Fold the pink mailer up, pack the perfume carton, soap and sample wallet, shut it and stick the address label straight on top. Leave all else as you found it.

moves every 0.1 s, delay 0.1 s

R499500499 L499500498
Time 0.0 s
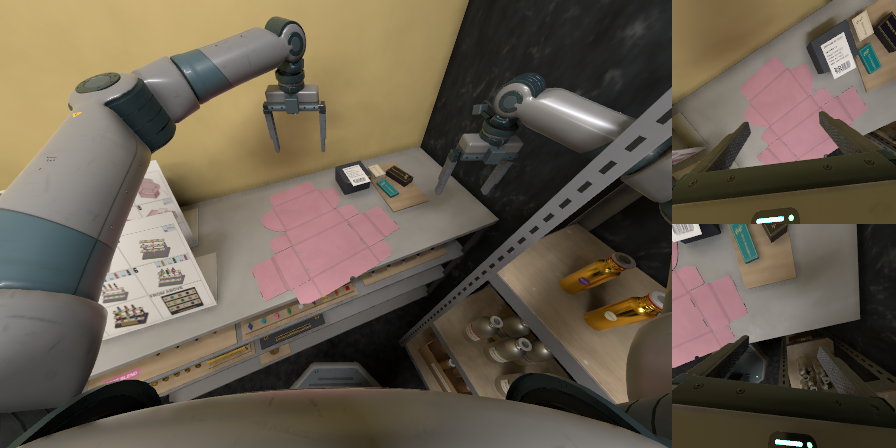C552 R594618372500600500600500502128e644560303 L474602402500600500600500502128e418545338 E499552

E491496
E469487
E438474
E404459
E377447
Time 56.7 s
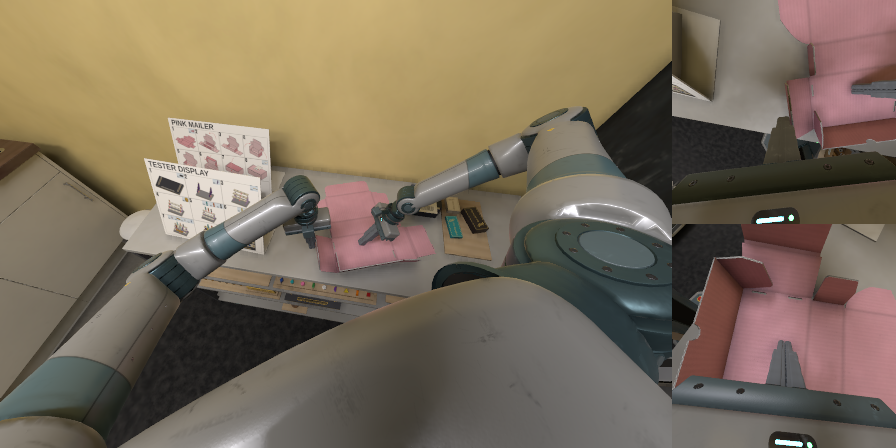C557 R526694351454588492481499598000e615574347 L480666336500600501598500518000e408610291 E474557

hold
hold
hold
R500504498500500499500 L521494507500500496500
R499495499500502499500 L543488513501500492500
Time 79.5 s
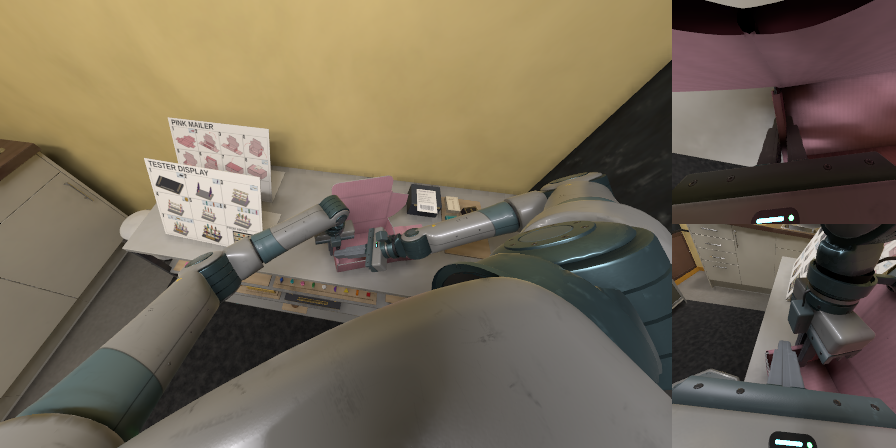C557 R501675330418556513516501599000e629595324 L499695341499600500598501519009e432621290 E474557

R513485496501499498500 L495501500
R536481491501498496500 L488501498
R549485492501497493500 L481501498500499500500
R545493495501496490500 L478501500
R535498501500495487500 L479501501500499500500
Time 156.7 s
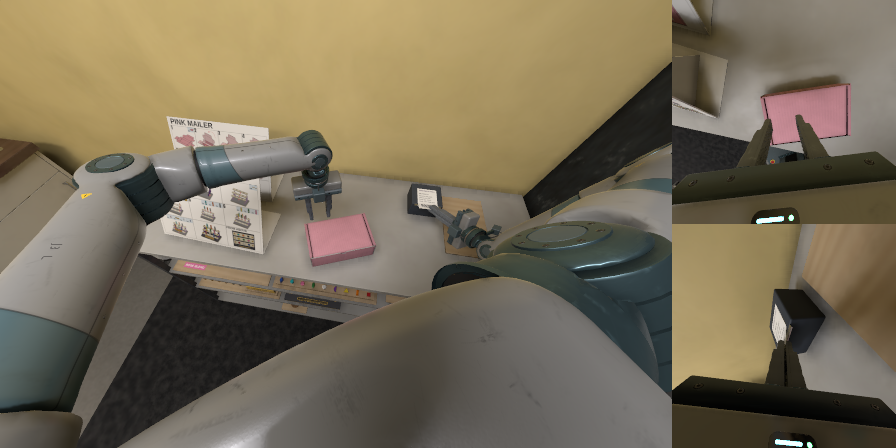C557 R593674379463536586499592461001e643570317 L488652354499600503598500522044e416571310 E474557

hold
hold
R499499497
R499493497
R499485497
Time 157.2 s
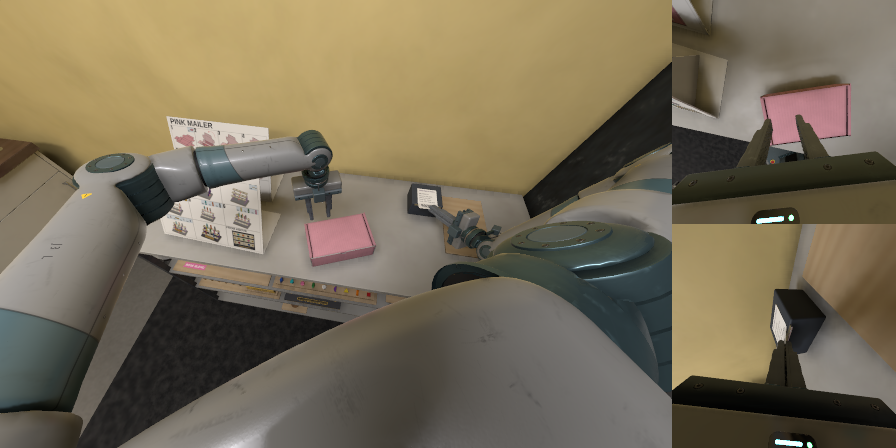C557 R593674379463536586499592460000e644569316 L488652354499600503598500522044e416571310 E474557

R500478498
R500472499
R498467499
R491458496500499500500
R481451490501497500500
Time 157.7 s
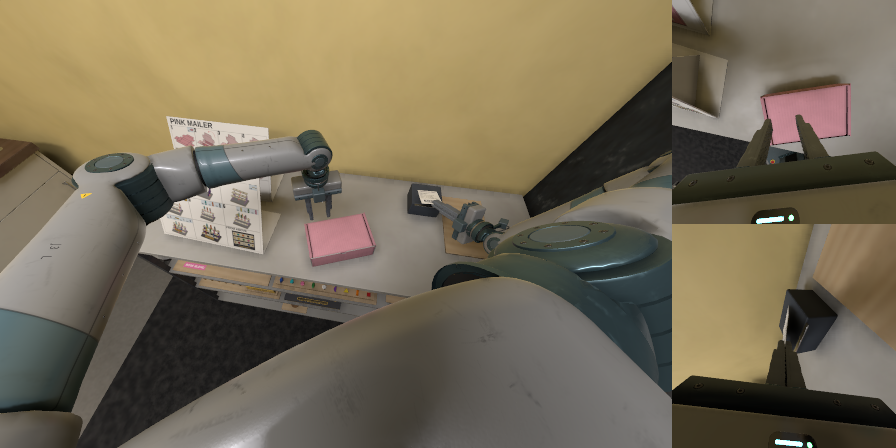C557 R592663379464538585500591459000e648557310 L488652354499600503598500522044e415571310 E474557

R462463481501495500500
R444481474502492500500
R432497470502491501500
R428503470503490501500
R428504469502490501500
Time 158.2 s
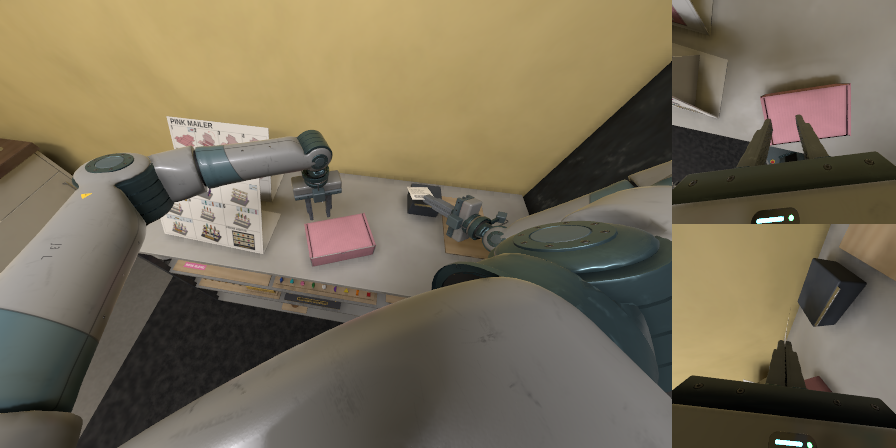C557 R575651371457537582503592460000e649555310 L488652354499600503598500522044e415571310 E474557

R429504468502490500500
R429503467502490500500e479538524
R429503467502490500500
R428503469502490501500
R428504469502491501500
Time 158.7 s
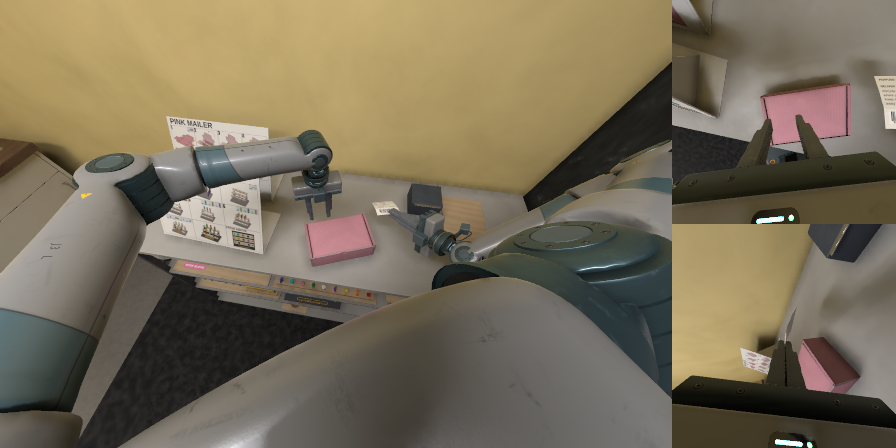C557 R540653356444534575509593464000e638576322 L488652354499600503598500522044e416571310 E474557

R429504468502491501500e463548524
R433503469502491500500e461545521
R454502478e472529515
R477501489
hold
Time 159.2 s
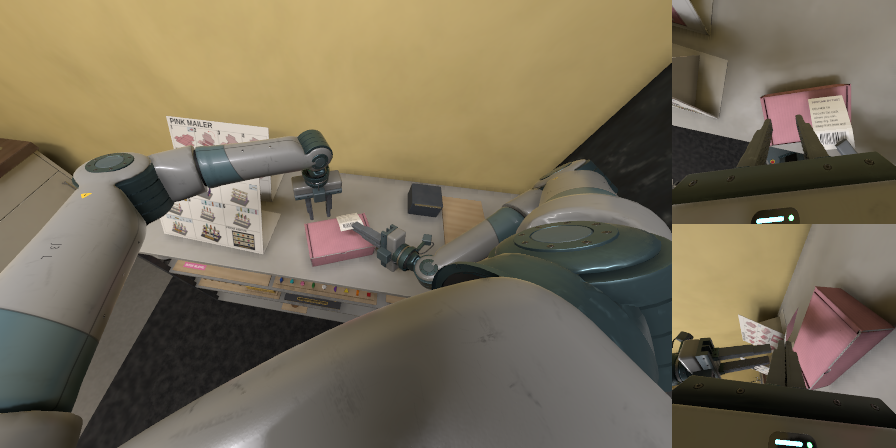C557 R514654344435532569512594468000e625594329 L488652354499600503598500522044e416571310 E474557

hold
hold
R499511500500499500500
R498521502
R498525501500499500500
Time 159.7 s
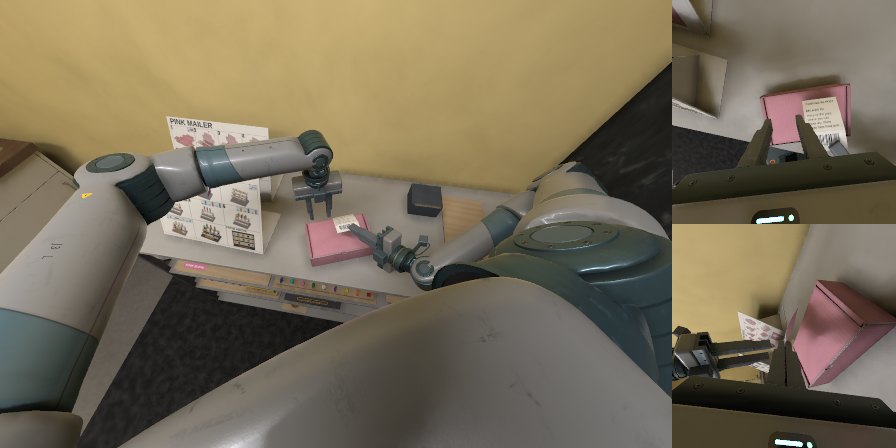C557 R513656344435532569512594468000e624595329 L488652354499600503598500522044e416571310 E474557

R500523499 L502501500
R501521496 L516506506
R501520495 L532512512
R501520495 L544517516
R502519495 L545521516
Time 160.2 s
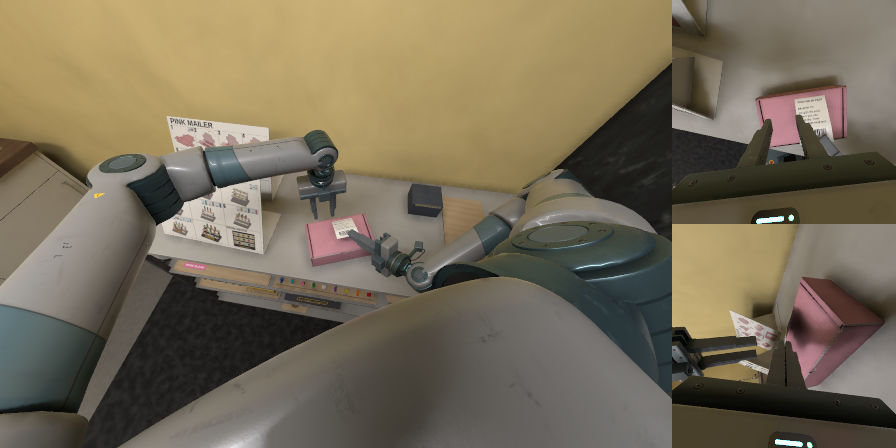C557 R513666344434532568512594468000e622600328 L495655357499600503598500522044e427574312 E474557

R501518494 L534531512e545516502
R500515493e494507501 L520538508e532519498
R499511494 L507531503
L502517500
L500505499
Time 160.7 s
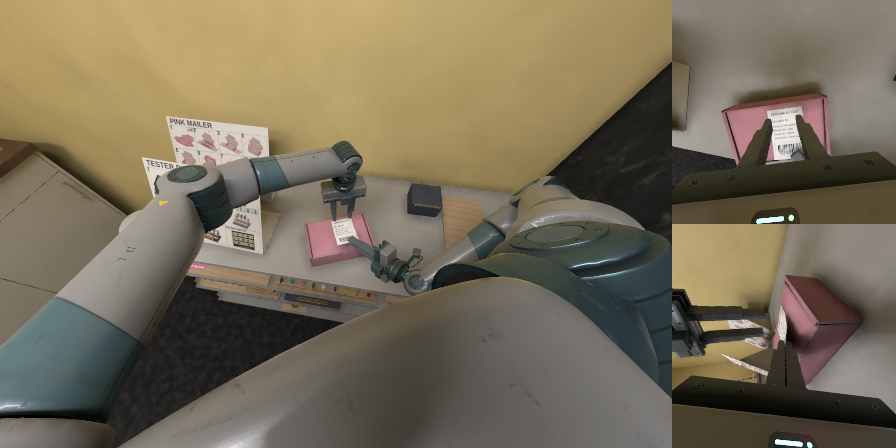C557 R513672342434532568512594468000e619603328 L506667362499600503598501522044e439581312 E474557

hold
hold
hold
L499500499
hold
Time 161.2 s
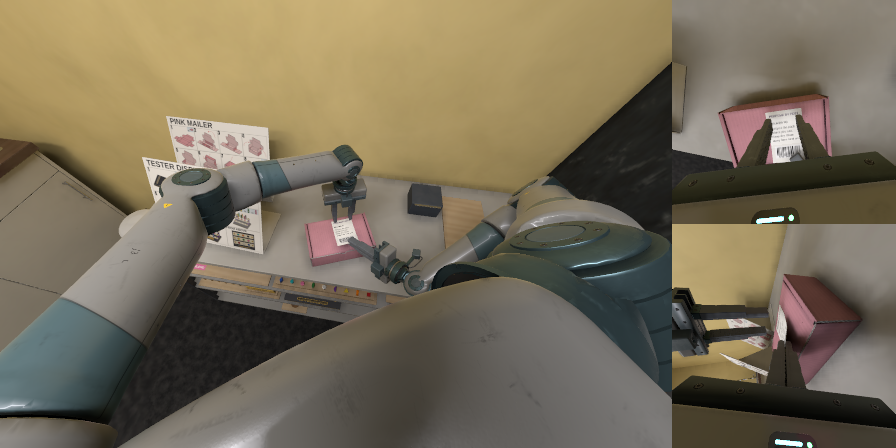C557 R513672342434532568512594468000e619603328 L507668362499600503598500522044e440581312 E474557

hold
L499499499
hold
hold
hold
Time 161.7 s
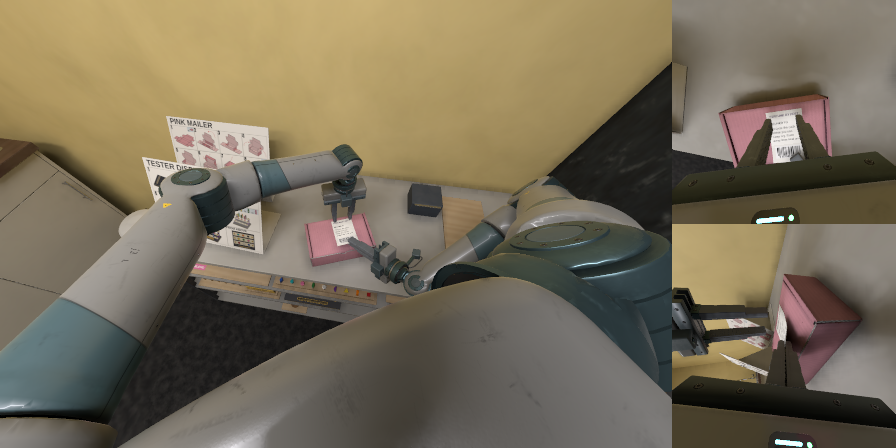C557 R513672342434532568512594468000e619603328 L507668362499600503598500522044e440581312 E474557

L500510498
L500519497
L500523497
L499518498
L499514499
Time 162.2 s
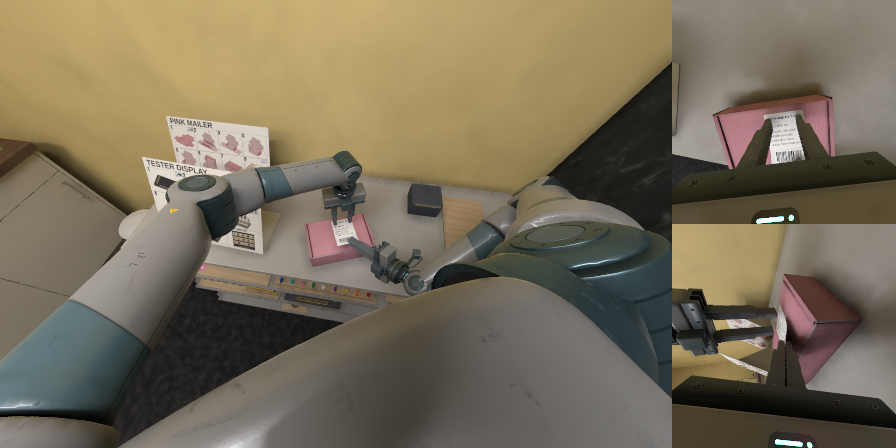C557 R513672342434532568513594468000e619603328 L507674362499600503598500522044e441585310 E474557

R500500499501500500518 L499512498
R500496498
R500494497
R500495497
hold
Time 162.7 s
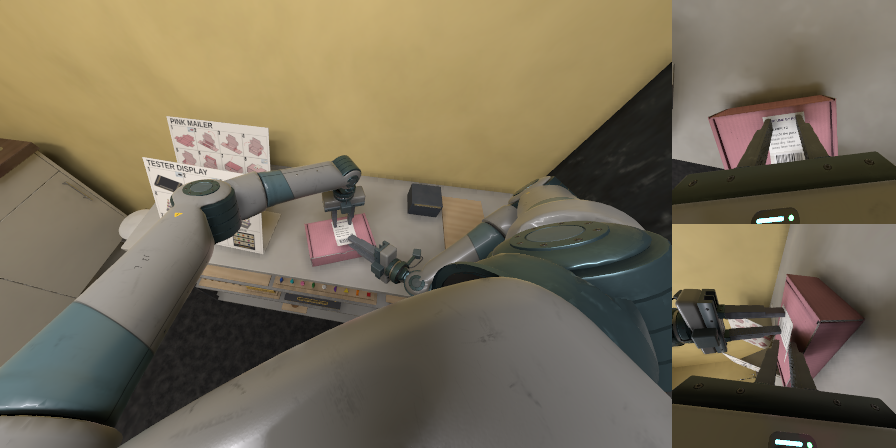C557 R514671342434532569513594469018e619603328 L507676362499600503598500521044e442586310 E474557

hold
hold
R501498498
R503496495
R510494488
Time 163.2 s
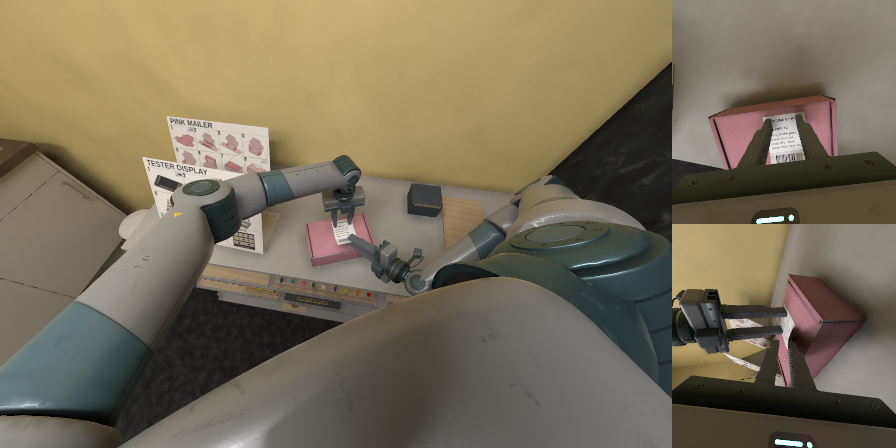C557 R514670342434532569512594469018e620602328 L507676362499600503598500521044e442586310 E474557

R517493481 L498504498
R521491477 L499497497
R521490476500500501500 L500492493
R520488477 L503492484
R521486479 L504497476e492496501
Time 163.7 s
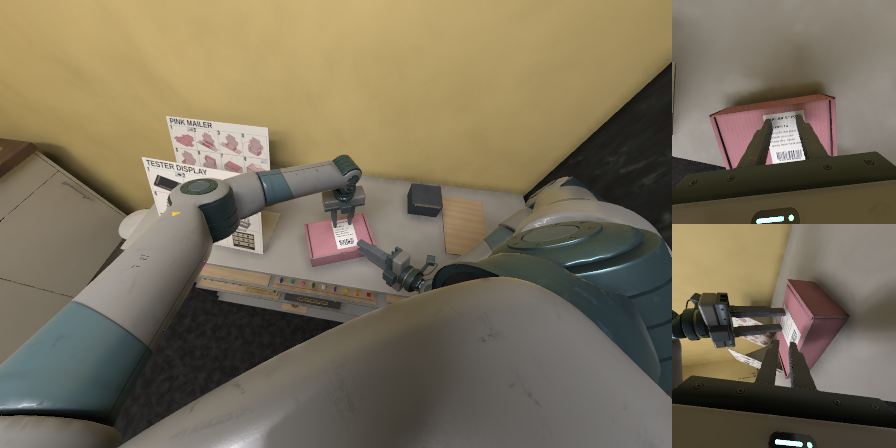C557 R522665332434532568512594468018e627598322 L507674360499600503598500522044e440585310 E474557

R529485488 L503507479
R538486497e526462493 L500512488
R546486505 L500511496
R548486507500500500540 L500505498
R548487508500500500540 L500497497
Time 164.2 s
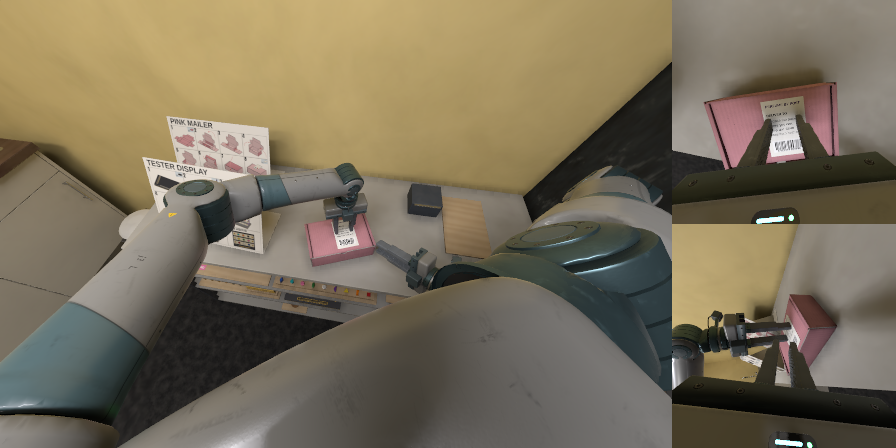C557 R539659332434532568512594468025e638583318 L508676355499600504598500522044e438586310 E474557

R545488507500500500540 L502492494
R531492504501500500514 L504492485
L505497477
R502499499 L503507479
L500512488
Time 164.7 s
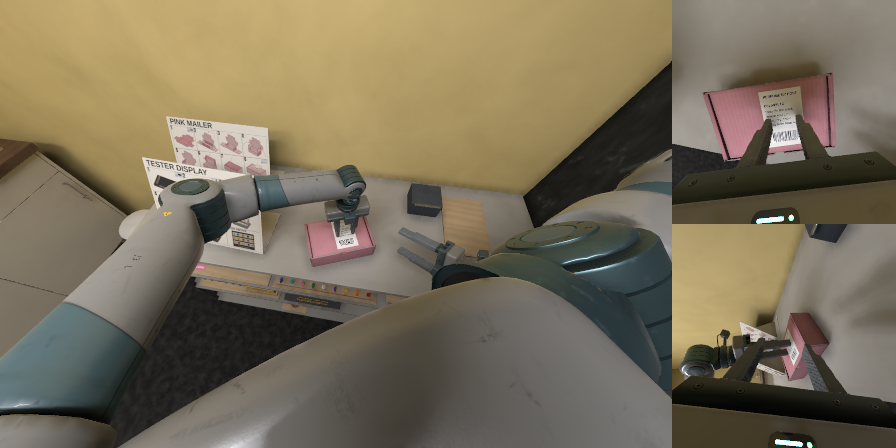C557 R551656334434531568512594468070e644571314 L509675349499600504598500521044e436586310 E474557

L498511496
L499505498
L500497497
L501492494
L503492485e496493502
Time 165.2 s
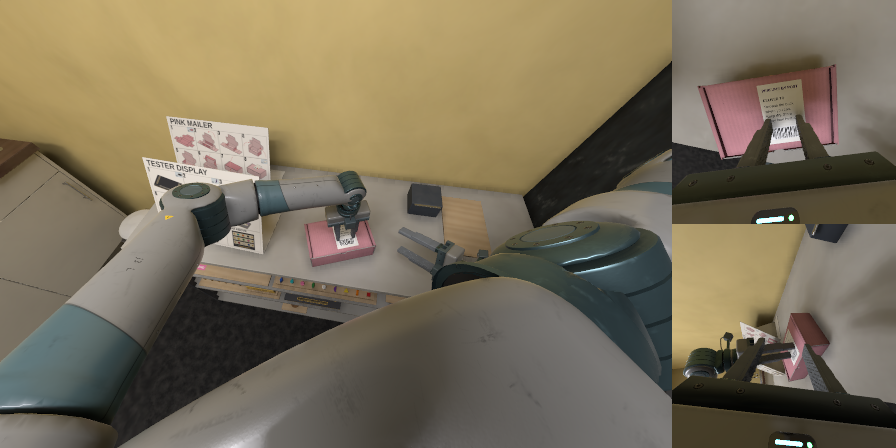C557 R551656334434531569512594468070e644571314 L509676348499600503598500522044e436587309 E474557

L504497476
L503507478
L502512487
L500511496
L500504499
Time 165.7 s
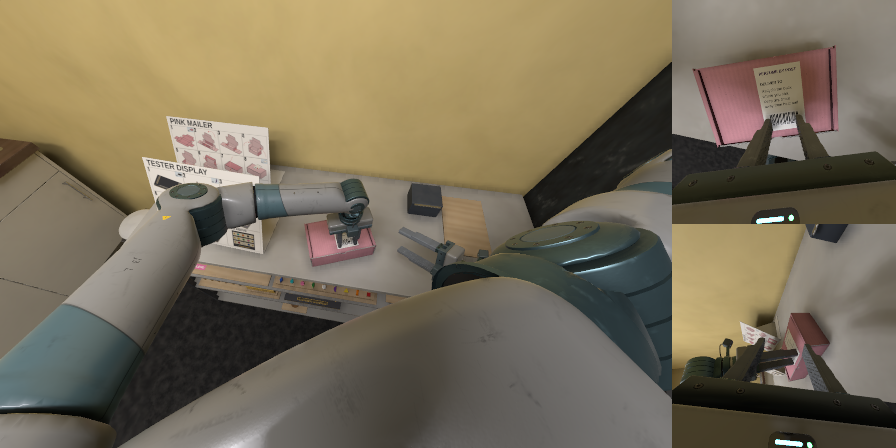C557 R551655334434531569512594468070e644571314 L511677341499600503598500522044e435588309 E474557

R500501499 L500495500
L500485501500500500504
L498469505
L495458509501500499539e494472509
L488454514
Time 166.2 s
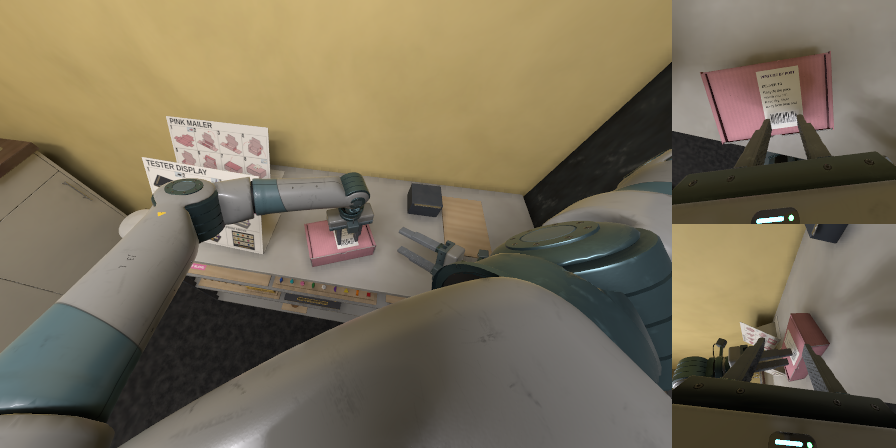C557 R551655334434531569512594468070e644571314 L510668343499600504598500522077e433583311 E474557

L482456519500500500540
L476460522499500500540
L475464521500500500515
L481475514500500500500
hold
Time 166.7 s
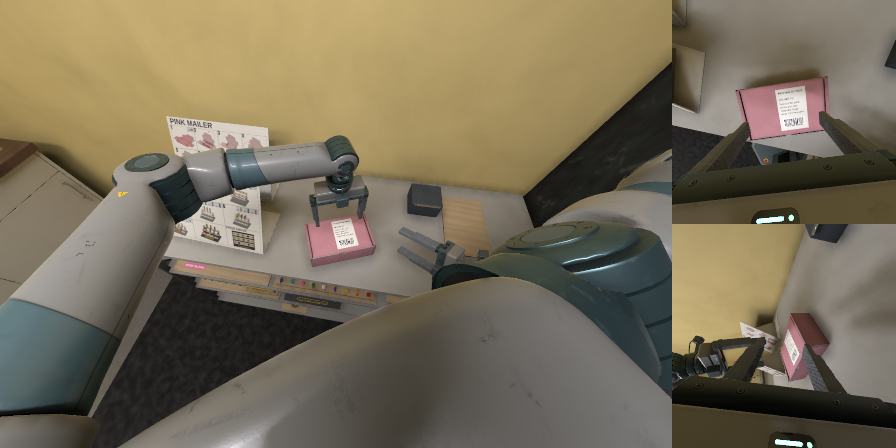C557 R551656334434531569512594468070e644571314 L502652351500600504598500522128e427573312 E474557

hold
L500500499
hold
hold
hold
hold
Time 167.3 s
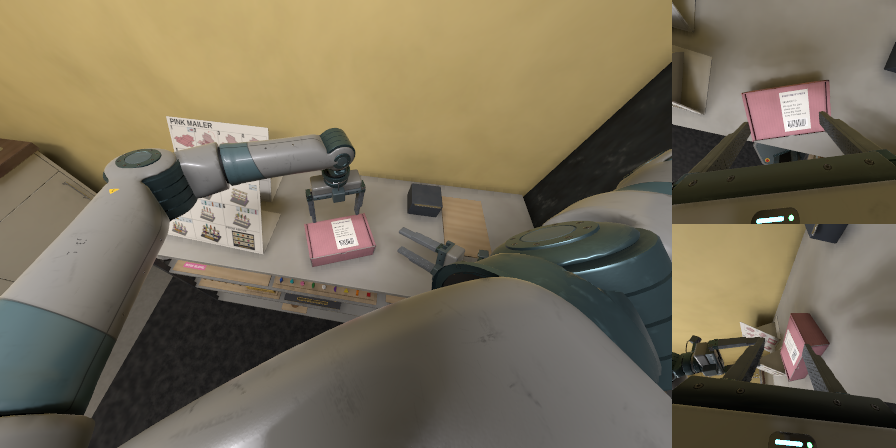C557 R552656334434531569512594468070e644571314 L501650352499600503598500522128e425571313 E474557

R498501499
hold
hold
hold
hold
hold
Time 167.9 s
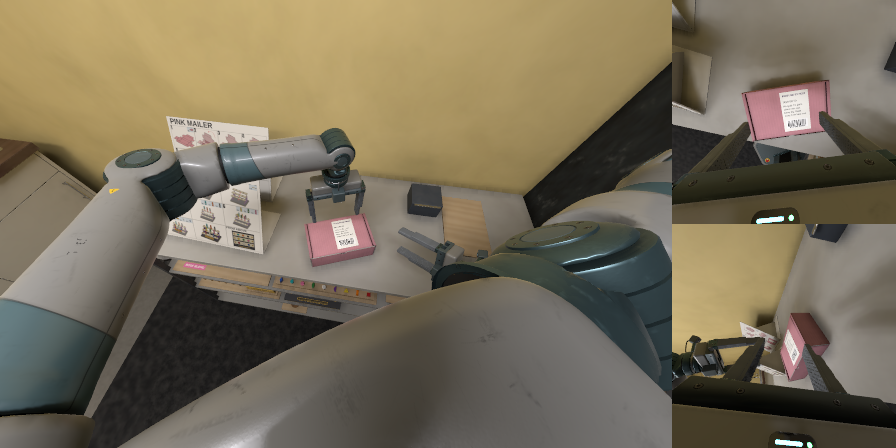C557 R551656334434531569512594468070e644571314 L501650352499600503598500522128e425571313 E474557

hold
hold
hold
hold
hold
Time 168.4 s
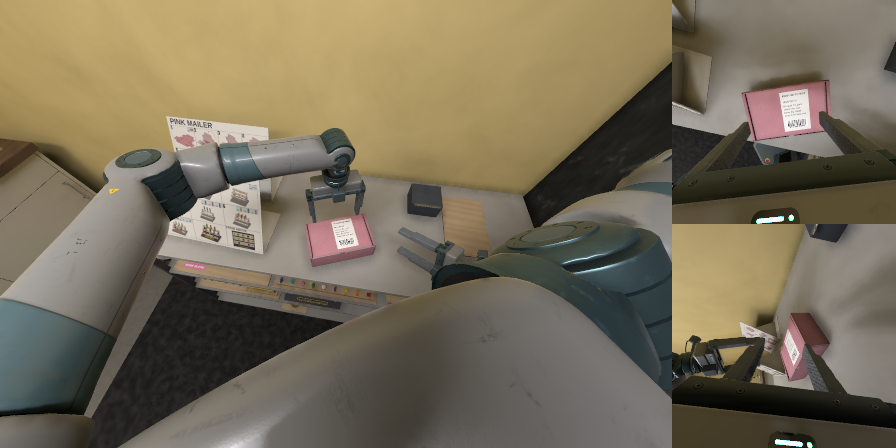C557 R551656334434531569512594468070e644571314 L501650352499600503598500522128e425571313 E474557

done
